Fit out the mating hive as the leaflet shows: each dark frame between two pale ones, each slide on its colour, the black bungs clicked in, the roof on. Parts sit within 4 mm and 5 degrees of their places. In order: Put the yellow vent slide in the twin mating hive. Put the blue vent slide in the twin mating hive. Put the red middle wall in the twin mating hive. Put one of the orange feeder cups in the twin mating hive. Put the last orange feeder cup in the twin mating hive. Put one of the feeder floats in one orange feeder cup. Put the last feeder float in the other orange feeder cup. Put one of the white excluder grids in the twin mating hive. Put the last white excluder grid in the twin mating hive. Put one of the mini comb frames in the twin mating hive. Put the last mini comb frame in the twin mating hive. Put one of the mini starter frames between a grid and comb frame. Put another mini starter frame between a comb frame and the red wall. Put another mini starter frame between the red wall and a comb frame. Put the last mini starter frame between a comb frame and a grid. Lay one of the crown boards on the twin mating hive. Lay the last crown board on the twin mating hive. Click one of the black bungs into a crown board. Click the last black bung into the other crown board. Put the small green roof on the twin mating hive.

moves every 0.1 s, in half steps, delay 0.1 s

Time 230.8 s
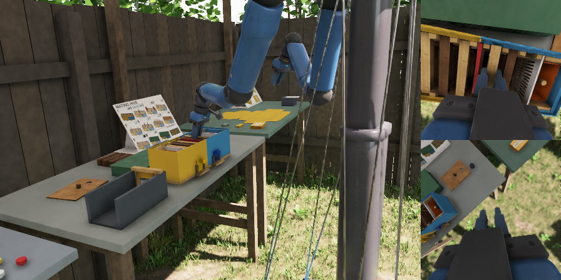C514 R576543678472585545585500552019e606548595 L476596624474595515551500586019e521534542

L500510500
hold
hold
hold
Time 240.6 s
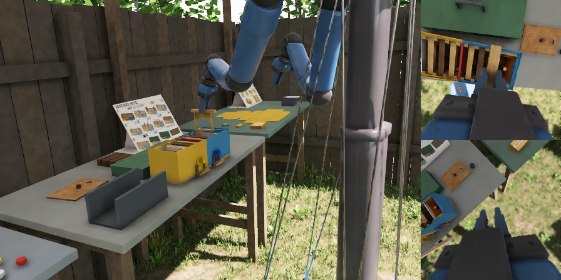C514 R575543678472585545585500552019e606548595 L485568640473595515550500586019e523525555

hold
hold
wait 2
L500510500500502500500
L500524500
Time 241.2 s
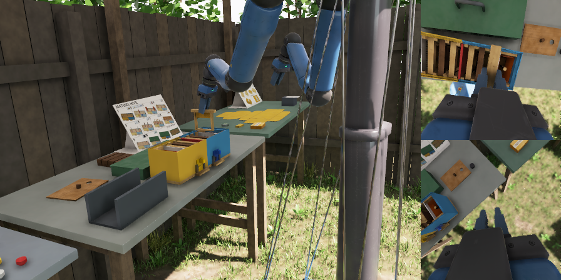C514 R575543678472585545585500552019e606548595 L485568640473595516551500586019e523525555

L500542500
L502554499
L502562499499500498500
L502564499499500496500
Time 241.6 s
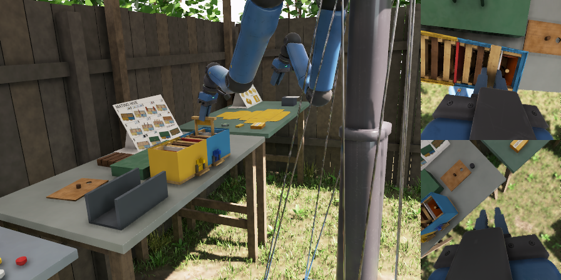C514 R575543678472585545585500552019e606548595 L485578640473595515551501586019e523525554

L502556499498500494500
L503548497498500494500
L502534499
L500522497499500498500
